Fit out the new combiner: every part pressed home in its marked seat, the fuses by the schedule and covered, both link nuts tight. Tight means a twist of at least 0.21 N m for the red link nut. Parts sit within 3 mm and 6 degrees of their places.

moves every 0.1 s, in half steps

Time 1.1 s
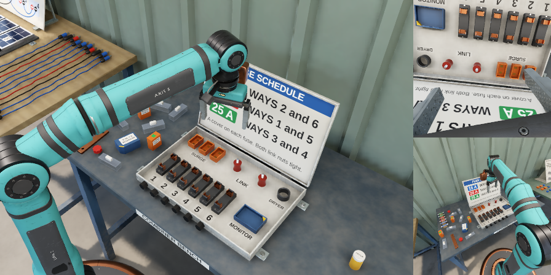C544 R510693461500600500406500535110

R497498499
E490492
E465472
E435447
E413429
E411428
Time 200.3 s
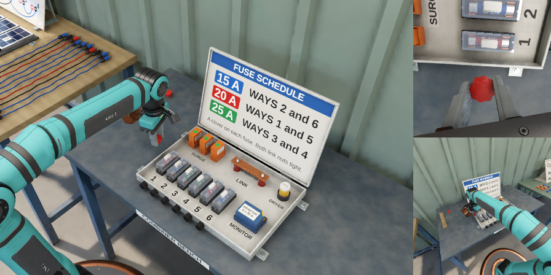C544 R459735484499600500463500407029

R656500468499446498500
R658500466499446496500
R657502466499446496500
R657500468499446496500
R657500469500446498500
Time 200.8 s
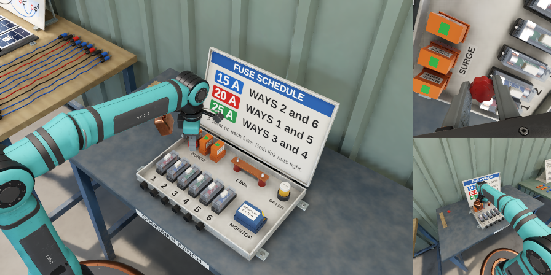C544 R489735479500600500498500400029

R656500469500446498500
R654504468500448498500
R649510469500454498500
R628520473498464498500
R597530480498476498500
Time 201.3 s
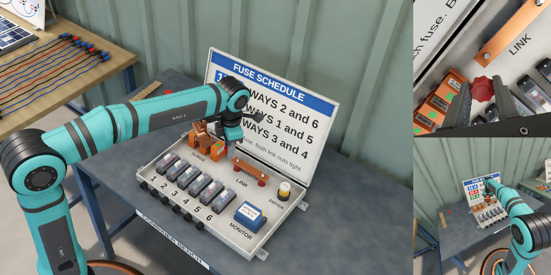C544 R517737473499600500528500404029

R559530487499486498500
hold
R511510497
R503502499500498500500
hold
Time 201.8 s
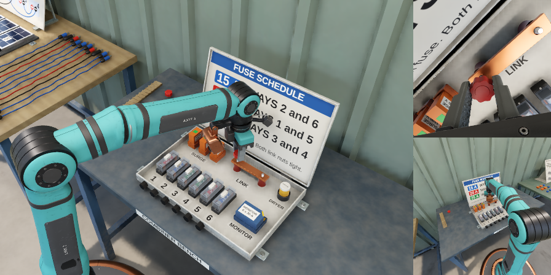C544 R523740472500600500533500405029

hold
hold
R498506499
R498514499
R498520499
R498518499500508500500
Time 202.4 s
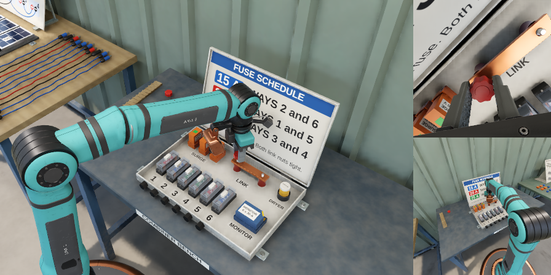C544 R523742472500600500533500406029

R498512499500544500500
R498506499500586500500
R500502500501622498500
R500500500500638498500
R500500500500646498500
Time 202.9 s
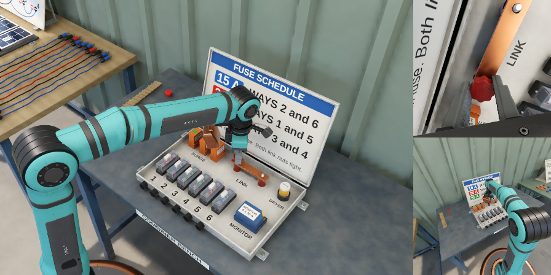C544 R523744472500600500482500402029

R500498500500648498500
R500498500499648498500
R501498502499642498500
R501498501499606499500
hold
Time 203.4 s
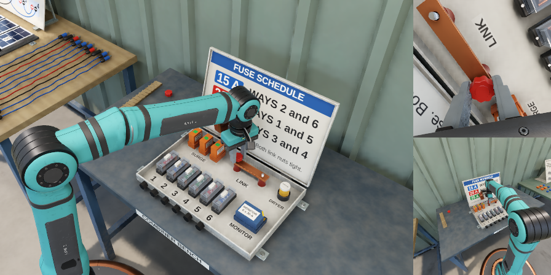C544 R522744472499600500410500456029

hold
hold
hold
hold
R502498501501500498515
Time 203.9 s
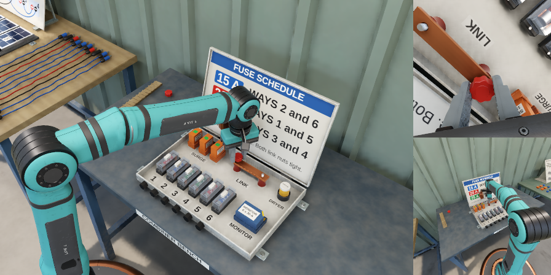C544 R522744472500600500406500467029

R500496500501494498500
R500496500501456498500
R495494496500418500500
R490494492500418500500
R489496487500444500500
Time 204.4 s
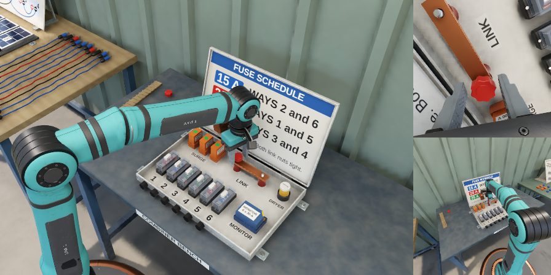C544 R523744472500600500419500441044

R497498480
R506498471
R508498464
R503498459
R490498458
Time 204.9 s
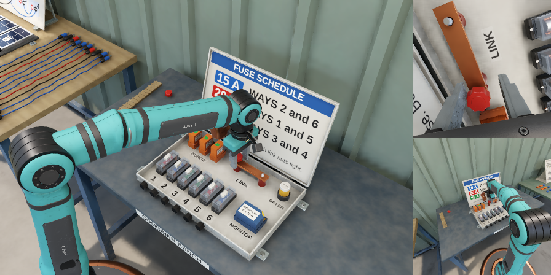C544 R523744467500600500427500432044

R474496460
R463496469
R457496482
R457498499
R460498514
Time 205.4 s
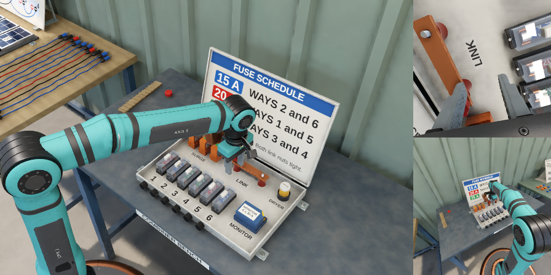C544 R518744461500600500426500432043

R462498527
R465498536
R474498541
R486498544
R502498545
